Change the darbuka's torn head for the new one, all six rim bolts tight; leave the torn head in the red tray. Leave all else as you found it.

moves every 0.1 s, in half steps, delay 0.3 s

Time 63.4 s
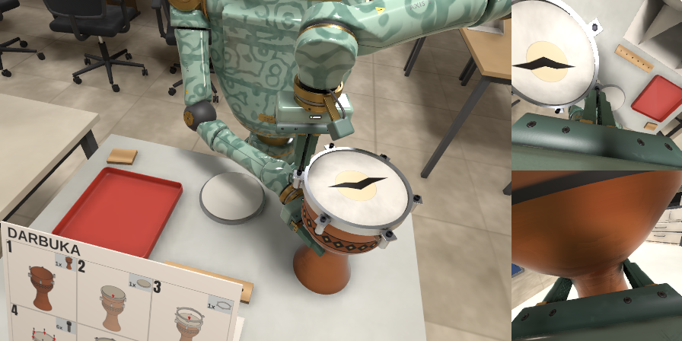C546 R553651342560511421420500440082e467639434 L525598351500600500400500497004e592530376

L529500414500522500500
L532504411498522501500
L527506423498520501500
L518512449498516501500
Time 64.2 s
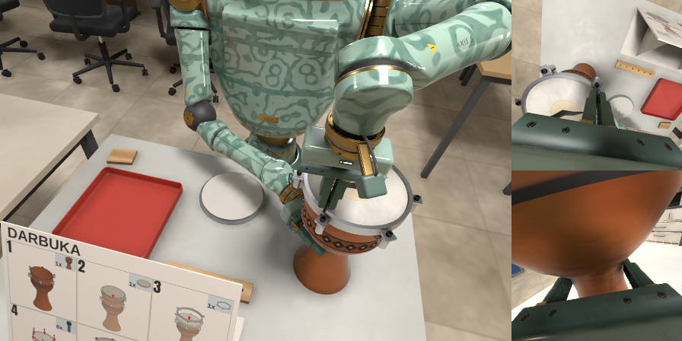C546 R553651342560511421420500440082e467639434 L533599326500600500402500520004e591540370

L501500502
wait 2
L498500501
L498502501
L498504501
L499504502
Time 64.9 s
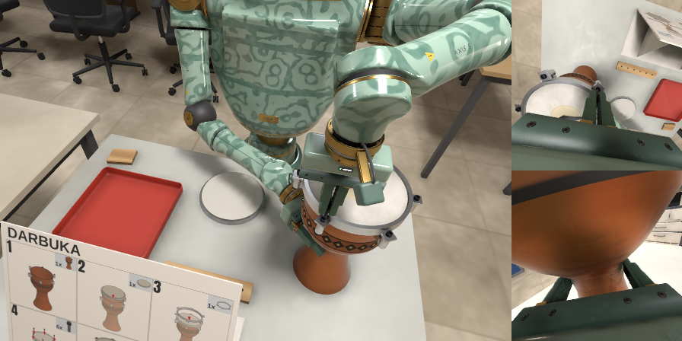C546 R553651342560511421420500440082e467639434 L534599326500600500402500521004e591541370

L499504502
L501504502
L500504500
hold
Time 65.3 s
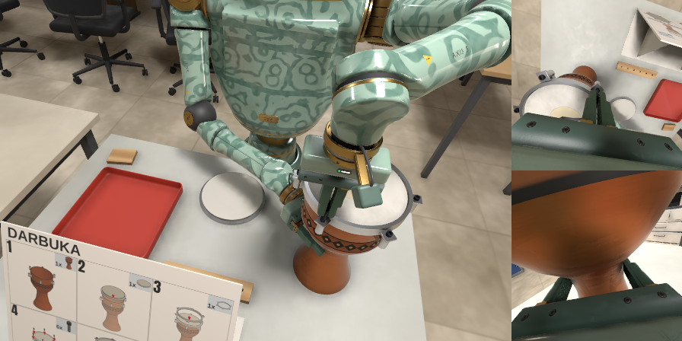C546 R553651342560511421420500440082e467639434 L533600325500600500402500521004e590541370

hold
L498498501500452500500
L498498501500402500500e495486506
L498498501500380500500e495488504
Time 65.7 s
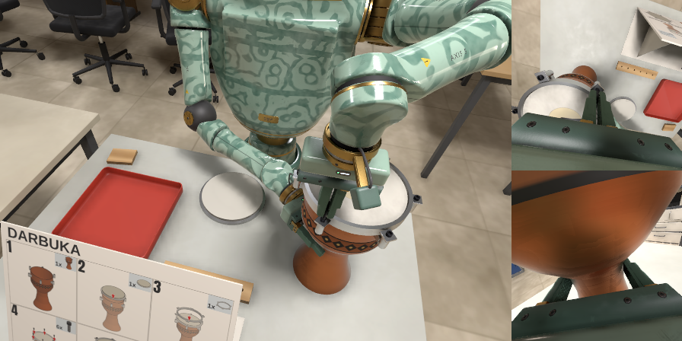C546 R553651342560511421420500440082e467639434 L533601326500600500402500521004e590542370

L498498501498380501500e496492501
L498498499498380499500e494494502
L499498498499386498540
L500498500500426500540
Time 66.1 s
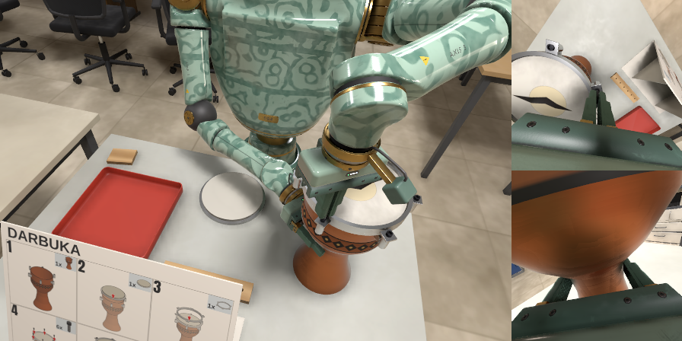C546 R553651342560511421420500440082e467639434 L533601326500600500410500456004e589539370

L500498500500472500540
L501498502500496500540
hold
hold
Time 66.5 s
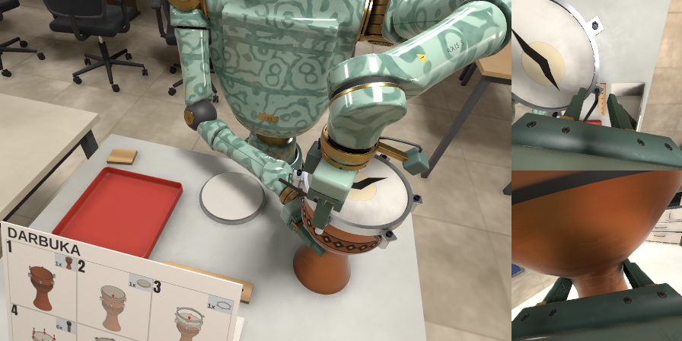C546 R553651342560511421420500440082e467639434 L532601325500600500455500411044e588537371

L493500504498504501500
L455502518498520501500
L417502529500536500500
L411502516500544500500
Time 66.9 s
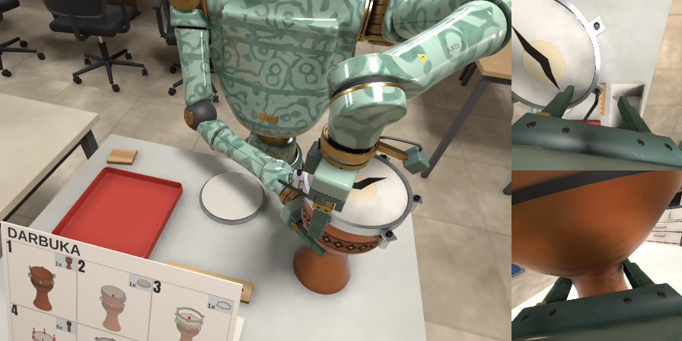C546 R553651342560511421420500440082e467639434 L532601325500600500455500411080e588537371

L431500493500544500500
L457500484500544500500
L468500484500546500500
L475498480501546502500
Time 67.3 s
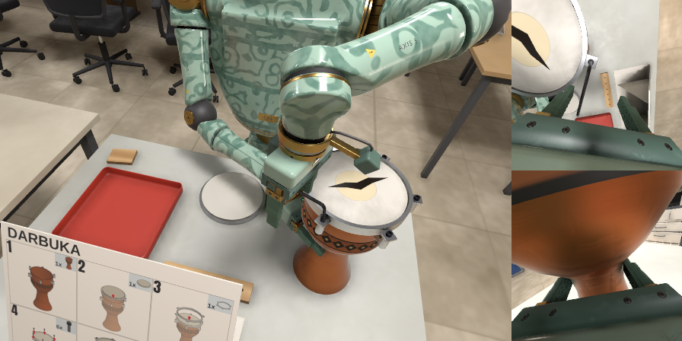C546 R553651342560511421420500440082e467639434 L518602328500600500434500425080e578539370

L479498471501546502500
L489498455498544501500
L506498444498544501500e459542496
L545498443498544501500e497536490
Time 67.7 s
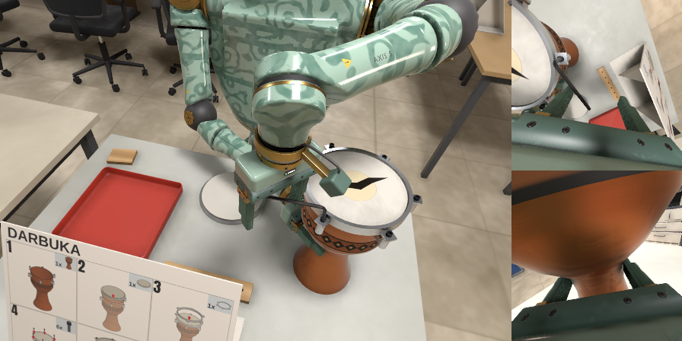C546 R553651342560511421420500440082e467639434 L511601324500600501413500450080e569544368

L582500452500544500500
L602500486498544501500
L602498528498544501500
L586498577500544500500
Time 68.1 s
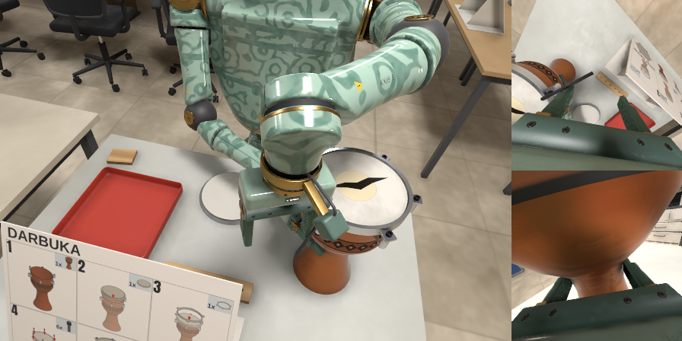C546 R553651342560511421420500440082e467639434 L516602313500600501402500480080e563552367

L561496611502542499500
L509498633502542499500
L455498637502544499500
L415500601503544497500
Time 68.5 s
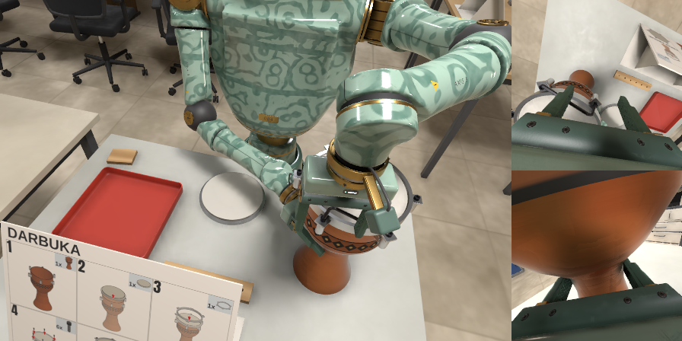C546 R553651342560511421420500440082e467639434 L535602321499600499401500512080e588552366

L396498550504544499500
L402500492502540499500
L421500446502534501500
L461500413501522502500
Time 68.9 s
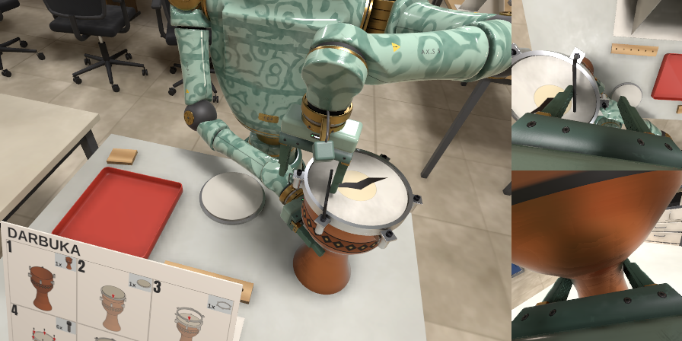C546 R553651342560511421420500440082e467639434 L525601343500600499409501542080e596549368

L502500395
L543498406
L573498430
L596498473
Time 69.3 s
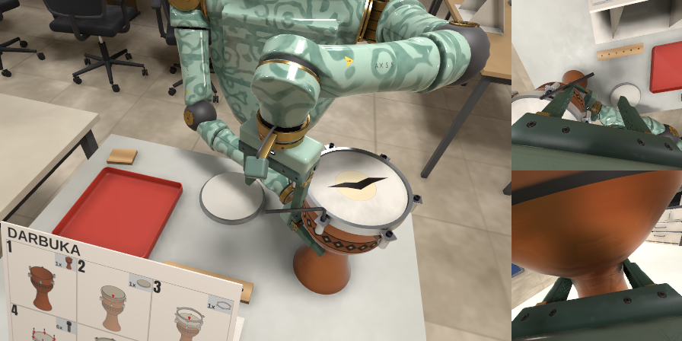C546 R553651342560511421420500440082e467639434 L513601331500600501420500560080e577553365

L610498513
L592498564
L561498605
L501498621
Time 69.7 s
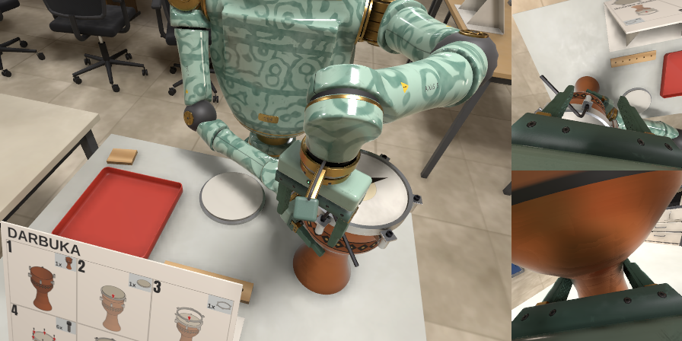C546 R553651342560511421420500440082e467639434 L528601320499600500420499560080e581555365

L447498614
L405500572
L385500522
L394500467
